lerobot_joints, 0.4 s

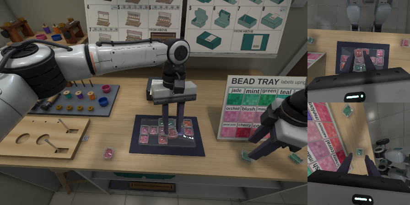R joints 112 77 -116 128 -89 84 -14, 342 -327 68, 0 0 -100, -90 44 0, 51. L joints 91 1 -94 71 110 -90 -101, 402 -63 80, -30 -5 -95, -17 99 0, 34. Torso joints 271. Base. Camera 150 0 481, 69 1 -72, 1 -100 0
{"right_j1.pos": 111.7, "right_j2.pos": 77.1, "right_j3.pos": -115.6, "right_j4.pos": 127.7, "right_j5.pos": -88.9, "right_j6.pos": 83.9, "right_j7.pos": -14.5, "right_grip.pos": 40, "left_j1.pos": 91.5, "left_j2.pos": 0.6, "left_j3.pos": -93.9, "left_j4.pos": 71.0, "left_j5.pos": 110.1, "left_j6.pos": -90.2, "left_j7.pos": -100.6, "left_grip.pos": 26, "t1.pos": 271.5, "forward.pos": 0.0, "left.pos": 0.0, "turn_left.pos": 0.0}

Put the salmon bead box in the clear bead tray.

{"right_j1.pos": 111.6, "right_j2.pos": 77.1, "right_j3.pos": -115.7, "right_j4.pos": 127.7, "right_j5.pos": -88.9, "right_j6.pos": 83.8, "right_j7.pos": -14.5, "right_grip.pos": 40, "left_j1.pos": 89.3, "left_j2.pos": -2.6, "left_j3.pos": -94.5, "left_j4.pos": 69.4, "left_j5.pos": 108.0, "left_j6.pos": -91.7, "left_j7.pos": -110.1, "left_grip.pos": 22, "t1.pos": 271.7, "forward.pos": 0.0, "left.pos": 0.0, "turn_left.pos": 0.0}
